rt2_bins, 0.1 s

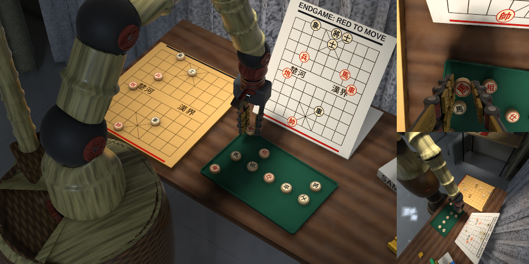R 562 158 74, 0 0 -100, 48 -88 0, 28. Base. Camera -164 -852 1449, 32 58 -75, 86 -51 -3

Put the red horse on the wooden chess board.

0 125 145 136 128 128 110 255 128 128 128
